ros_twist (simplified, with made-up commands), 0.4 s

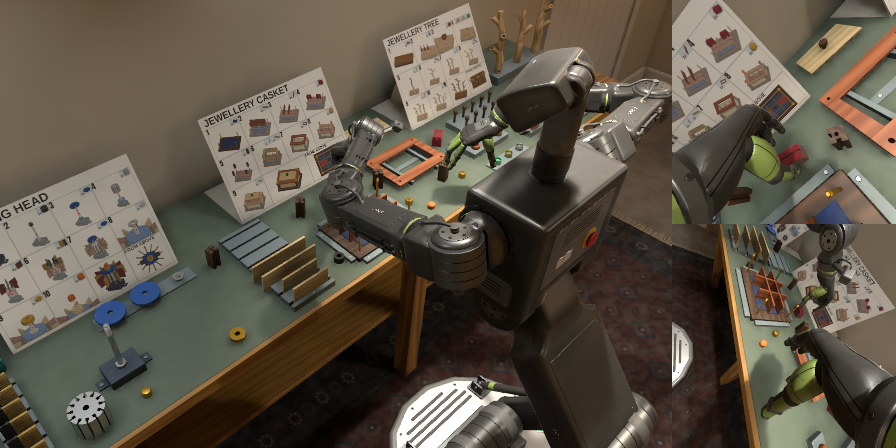R 371 -285 127, 1 0 -100, 65 76 1, 96, tips 15 -12 123, 21 106 124, 4 106 125, -13 107 122, -28 104 102. L 618 -76 74, 0 -1 -100, -98 22 0, 36, tips 15 -12 125, 15 -82 126, 7 -44 74, -10 -40 66, -21 -39 59. Base. Camera -391 886 1125, 56 -50 -67, -67 -74 -1

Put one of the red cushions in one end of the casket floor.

right_twist: {linear: {x: 0.000, y: -0.067, z: 0.004}, angular: {x: -0.03, y: 0.00, z: -0.02}}
right_gripper: {position: 0.096}
right_thumb: {thumb_x: 0.000, thumb_y: 0.000, thumb_z: 0.000}
right_index: {index_x: 0.000, index_y: 0.000, index_z: 0.000}
right_middle: {middle_x: 0.000, middle_y: 0.000, middle_z: 0.000}
right_ring: {ring_x: 0.000, ring_y: 0.000, ring_z: 0.000}
right_little: {little_x: 0.000, little_y: 0.000, little_z: 0.000}
left_twist: {linear: {x: 0.000, y: 0.008, z: -0.062}, angular: {x: 0.01, y: 0.01, z: 0.04}}
left_gripper: {position: 0.025}
left_thumb: {thumb_x: 0.000, thumb_y: -0.022, thumb_z: 0.001}
left_index: {index_x: 0.000, index_y: 0.024, index_z: 0.000}
left_middle: {middle_x: 0.000, middle_y: 0.000, middle_z: 0.000}
left_ring: {ring_x: 0.000, ring_y: 0.000, ring_z: 0.000}
left_little: {little_x: 0.000, little_y: 0.000, little_z: 0.000}
cmd_vel: {linear: {x: 0.000, y: 0.000}, angular: {z: 0.000}}
